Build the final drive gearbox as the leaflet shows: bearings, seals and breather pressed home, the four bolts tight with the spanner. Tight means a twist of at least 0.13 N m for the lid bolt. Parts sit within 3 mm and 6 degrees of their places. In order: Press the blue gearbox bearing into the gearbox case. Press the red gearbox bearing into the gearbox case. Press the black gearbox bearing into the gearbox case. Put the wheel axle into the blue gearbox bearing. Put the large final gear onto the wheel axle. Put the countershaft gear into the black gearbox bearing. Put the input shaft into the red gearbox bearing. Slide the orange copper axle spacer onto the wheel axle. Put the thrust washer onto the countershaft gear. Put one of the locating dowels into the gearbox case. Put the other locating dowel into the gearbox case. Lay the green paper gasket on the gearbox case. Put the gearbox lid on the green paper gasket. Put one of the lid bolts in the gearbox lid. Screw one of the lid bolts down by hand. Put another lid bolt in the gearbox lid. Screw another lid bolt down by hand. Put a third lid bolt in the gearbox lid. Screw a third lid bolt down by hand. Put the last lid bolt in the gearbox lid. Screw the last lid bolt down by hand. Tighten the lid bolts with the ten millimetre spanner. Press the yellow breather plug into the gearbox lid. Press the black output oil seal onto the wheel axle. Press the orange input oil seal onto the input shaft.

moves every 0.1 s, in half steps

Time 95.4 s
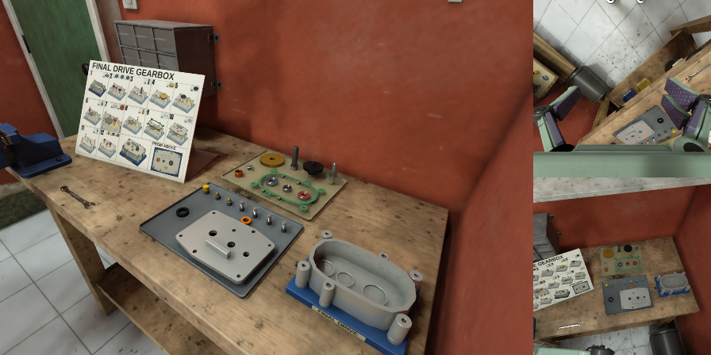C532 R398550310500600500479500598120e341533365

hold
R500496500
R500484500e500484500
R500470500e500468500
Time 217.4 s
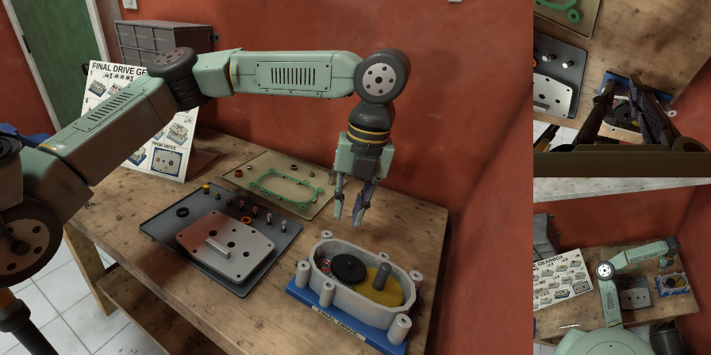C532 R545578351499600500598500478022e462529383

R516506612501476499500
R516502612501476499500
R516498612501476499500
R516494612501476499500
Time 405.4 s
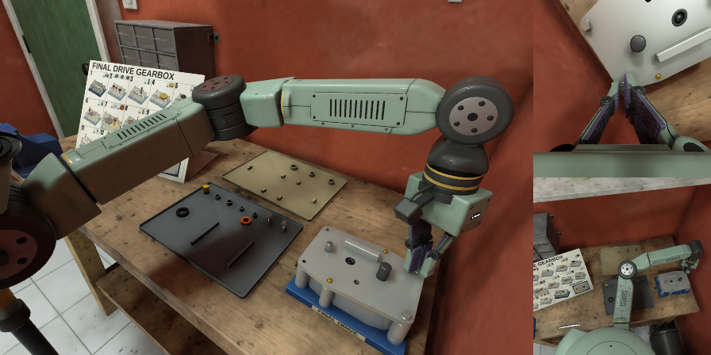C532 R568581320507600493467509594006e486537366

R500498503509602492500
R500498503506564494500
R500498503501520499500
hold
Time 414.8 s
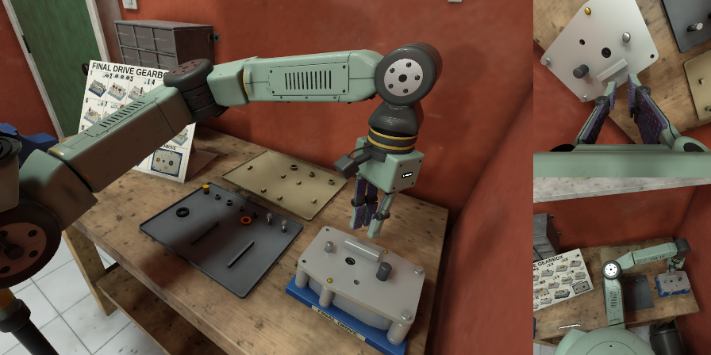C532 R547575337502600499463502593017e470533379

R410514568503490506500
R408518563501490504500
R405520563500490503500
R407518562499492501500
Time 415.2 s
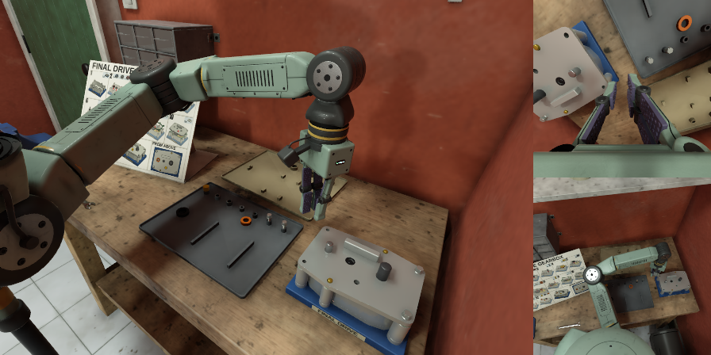C532 R527579351501600500456501590017e450535390

R413516562500492503500
R420514561500492503500
R433522551500494503500
R448530539499496501500
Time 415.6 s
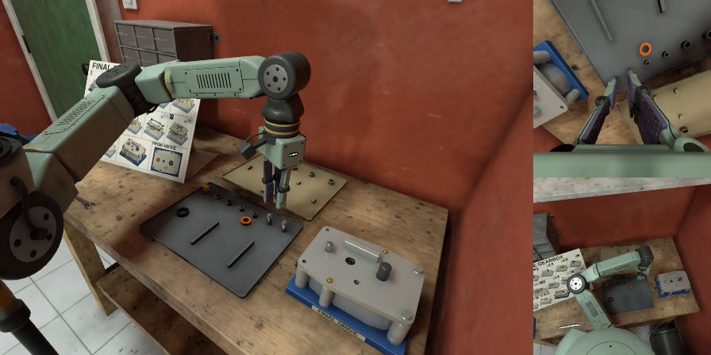C532 R510583363501600500451500587017e429539396

R471532522
R487528510
R499516501501500501500
R500506500
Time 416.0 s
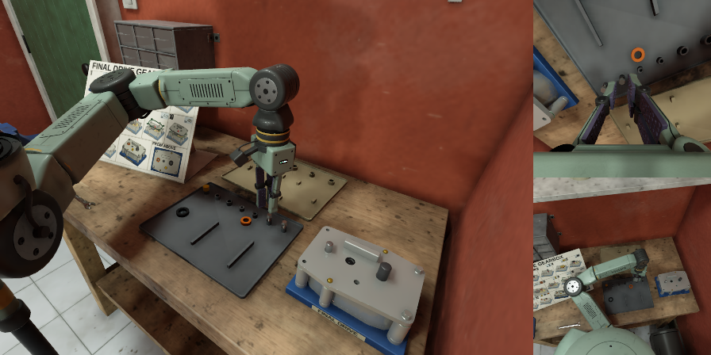C532 R508588365500600500451500587017e424543398

hold
hold
hold
R501514499
R503528497
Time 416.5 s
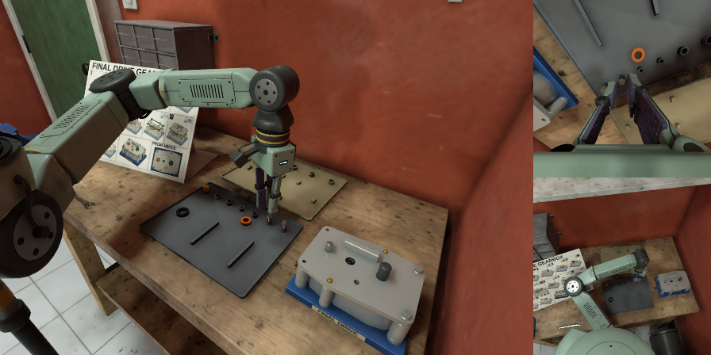C532 R508589365500600500451500587017e425543398

R501528499
R500522500
R500512500
hold
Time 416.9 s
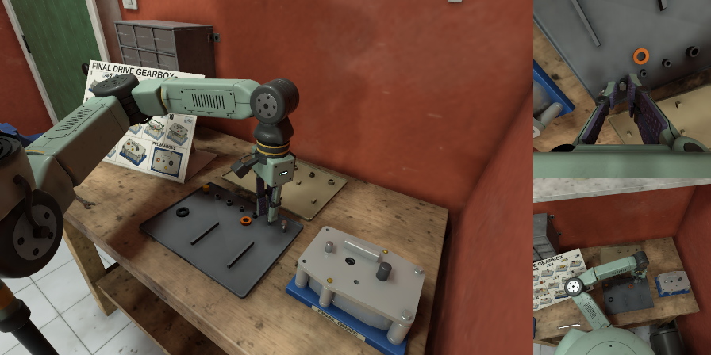C532 R508594365500600500451500587017e425545398

hold
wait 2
R499500501500500500483
hold
hold
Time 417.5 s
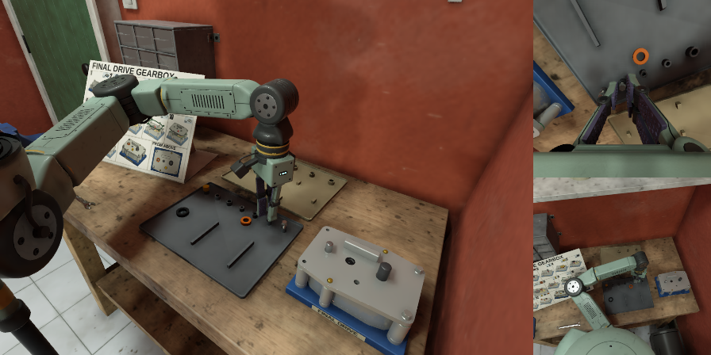C532 R508594365500600500451500587010e424545398

hold
hold
hold
hold
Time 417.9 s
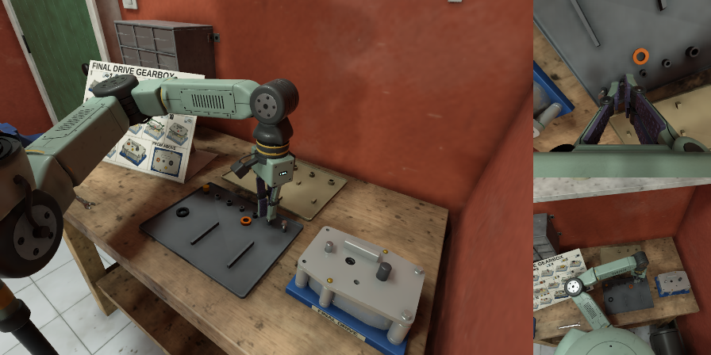C532 R508594365500600500451500587007e424545398

hold
hold
hold
R500480500
R501460499500498500500
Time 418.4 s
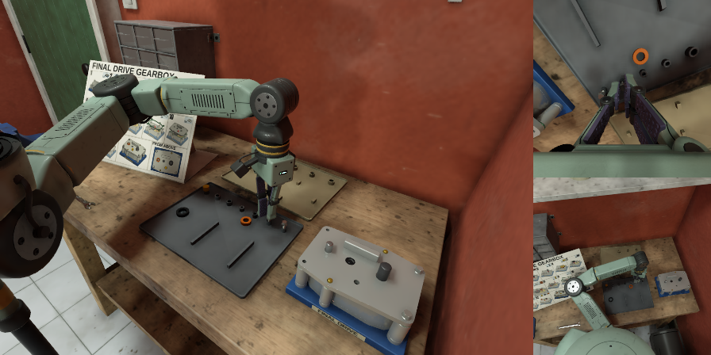C532 R508592365500600500451500587006e425545398

R503458497500486500500
R506470494500472500500
R511476492500450500500
R516482488500430500500e514462489
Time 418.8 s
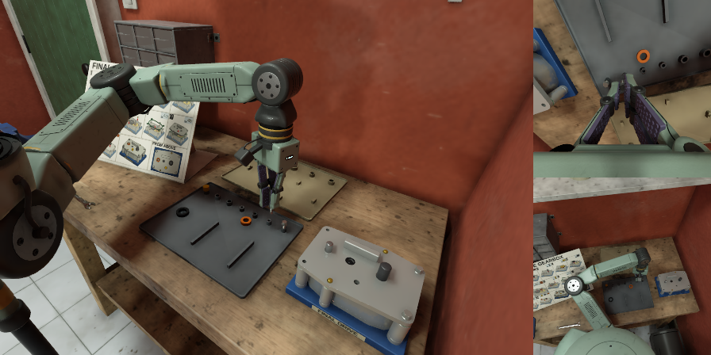C532 R509585364500600500433500574006e426539397

R517488486500418500500e514456486
R517492486500416500500
R517494486499418501500
R517494486499416501500
